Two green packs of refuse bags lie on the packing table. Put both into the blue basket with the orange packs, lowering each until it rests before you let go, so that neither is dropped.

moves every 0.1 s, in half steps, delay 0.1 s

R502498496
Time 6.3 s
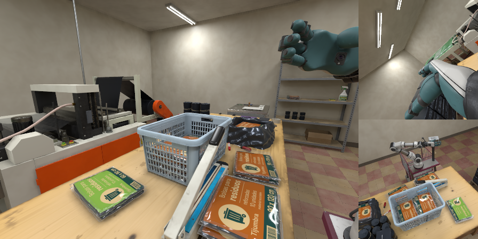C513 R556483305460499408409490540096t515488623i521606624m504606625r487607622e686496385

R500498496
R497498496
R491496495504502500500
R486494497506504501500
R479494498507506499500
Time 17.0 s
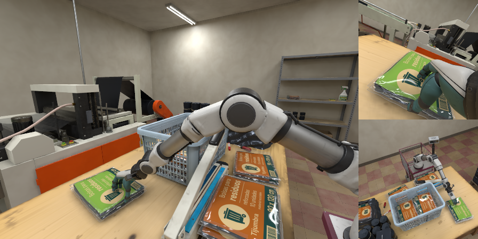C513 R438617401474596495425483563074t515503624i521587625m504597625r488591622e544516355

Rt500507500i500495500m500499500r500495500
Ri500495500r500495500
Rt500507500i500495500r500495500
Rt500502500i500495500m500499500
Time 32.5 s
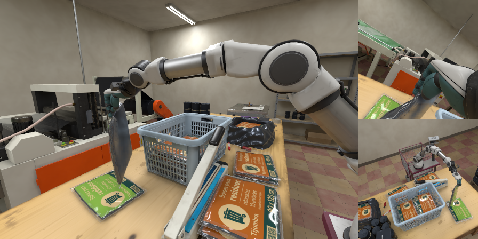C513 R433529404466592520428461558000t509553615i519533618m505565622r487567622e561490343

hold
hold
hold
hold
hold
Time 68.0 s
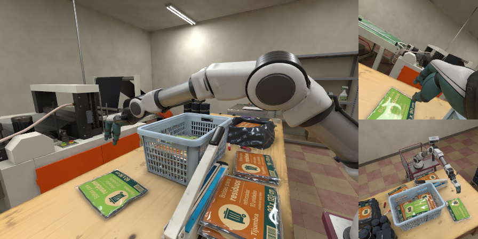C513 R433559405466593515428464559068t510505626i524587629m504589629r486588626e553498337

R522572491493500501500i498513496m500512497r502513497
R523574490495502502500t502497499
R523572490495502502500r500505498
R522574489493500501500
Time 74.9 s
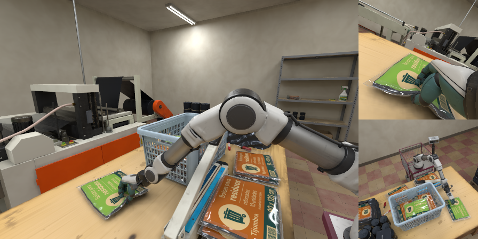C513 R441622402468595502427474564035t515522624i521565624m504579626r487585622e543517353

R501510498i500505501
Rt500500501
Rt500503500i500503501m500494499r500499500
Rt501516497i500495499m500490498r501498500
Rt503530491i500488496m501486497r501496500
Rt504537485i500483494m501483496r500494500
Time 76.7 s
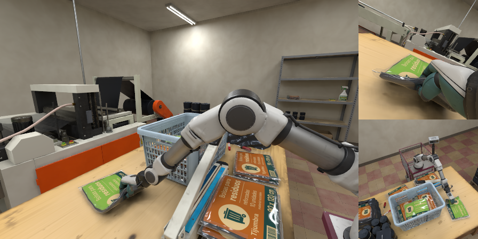C513 R441622402467595502428473564000t512548617i516561625m503564624r488573621e543517353

Rr500495499
R504500497r500495499
R501488498t507520489i503475489m501489496
R500468500500502500500t505522488
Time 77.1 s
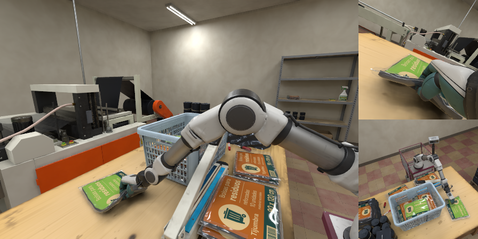C513 R441622402468595502428474564000t514547619i517560625m504562624r488571621e543517353

R497446501502502501500r500496499
R495422502505502503500t503523487i497476489m501491496r500496499
R494408503508500502500t502517492i496480492m500492497r500498500
R492400503508500502500
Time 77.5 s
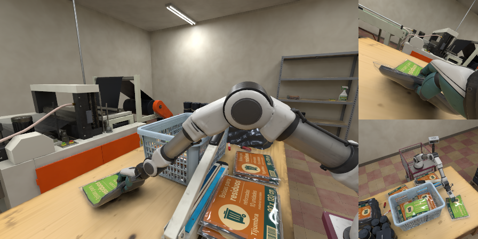C513 R440611403467594505429472564000t516547619i523560625m504560624r488566620e544513349

R491398504508502502500t503521489i498476490m500490496r500498500
R490394506511502501500t503523487i498472488m501488495r500497500
R491394504509502500500m501490495
R493394505507500499500t502524486i502470487r500498500
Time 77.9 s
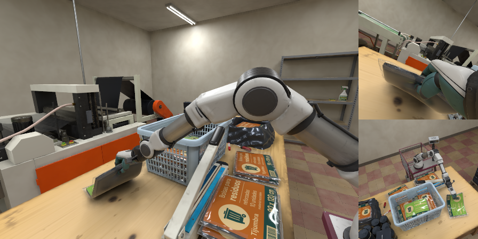C513 R438591404466594511429467562000t519549619i519561626m503557624r488564620e548505342

R493394505506500501500m501492496r500498500
R492392507506500501500t500524485r500498500
R489392503506500501500t501525485i498468486m501490495r500498500
R493392505507502499500r500498500
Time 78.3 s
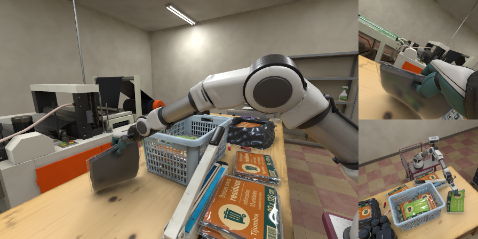C513 R436567406466593515429464561000t521549620i521562627m504557624r488561620e552499336

R491390504r500498500
R491390504506500501500t499526484r500498500
R492390507506500501500r500498500
R494402503r500498500
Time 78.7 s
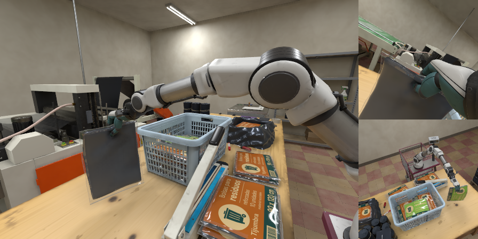C513 R434548408467592519429462560000t523548620i522561627m504554623r488559620e554497335

R496422503504500500500r500498500
R498448504r500498500
R500476500t498527484r500498500
R501492498r500498499
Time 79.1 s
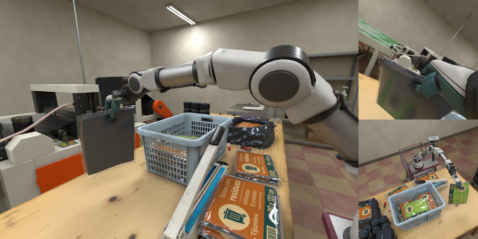C513 R433535409467592521429461559000t523548620i522561627m504553623r488556620e554496336

Ri497469486r500498499
Rr500498500
Rt497528483m501493497
hold
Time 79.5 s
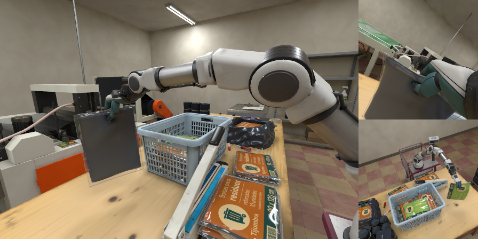C513 R433535409467592521429461559000t525548620i522561627m504553623r488554620e554496336

Ri497468485r500498500
hold
hold
Rr500498500
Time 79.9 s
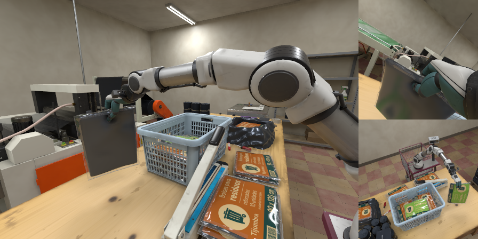C513 R433535409467592521429461559000t525547621i521561627m505552623r488552620e554496336

hold
Rr500498499
Rt496530482r500498499
hold
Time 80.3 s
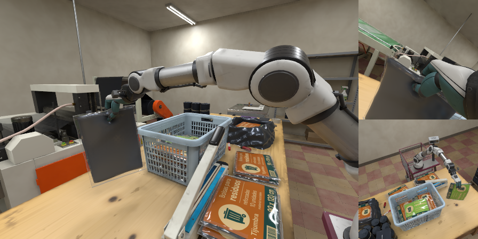C513 R433535409467592521429461559000t525547621i521560627m505552623r488550619e554496336

Ri498468485m500493496
Rt497530482
hold
hold
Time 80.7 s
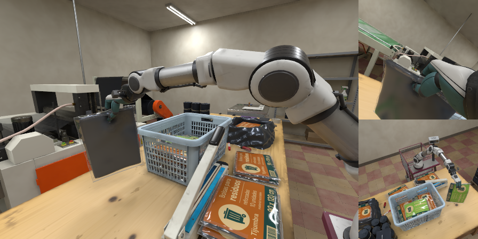C513 R433535409467592521429461559000t524547621i521561628m505552623r488549619e554496336

hold
hold
hold
hold
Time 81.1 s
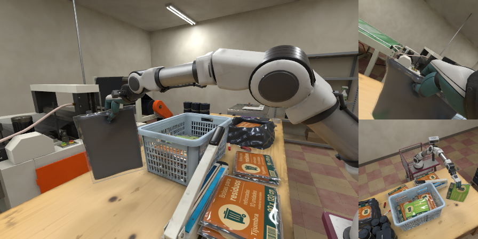C513 R433535409467592521429461559000t524547621i521562628m505552623r488549619e554496336

hold
hold
hold
hold
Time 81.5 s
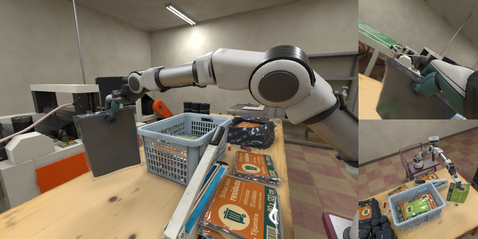C513 R433535409467592521429461559000t526548621i520561628m505551623r488549619e554496336

hold
hold
hold
hold
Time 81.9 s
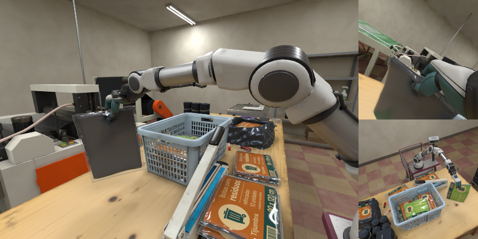C513 R433535409467592521429461559000t527549620i520561628m505550622r488549619e554496336

hold
hold
Rt493526484
hold
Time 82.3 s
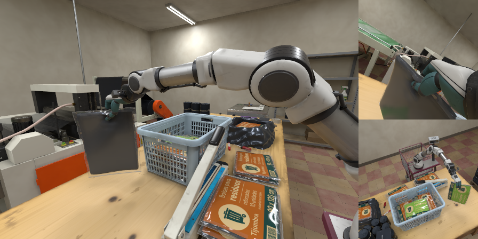C513 R433535409467592521429461559000t529551619i520561628m505548621r488549619e554496336

Rm500497499
hold
Ri499467485
hold
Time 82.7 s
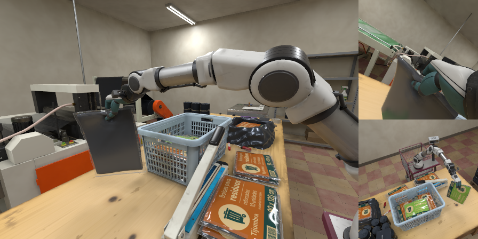C513 R433535409467592521429461559000t530552619i520561627m505546621r488549619e554496336

hold
Ri499466485
hold
R506474497501502503500
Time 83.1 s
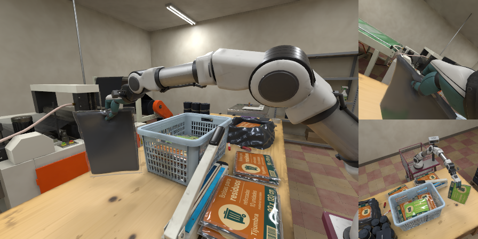C513 R433535409467592521429461559000t530551619i520561628m505547621r488549619e554496336

R510448494504504505500t492526484m500497499
R514414489509508509500
R517394489512512511500i498465484
R520380488513512514500m499496497
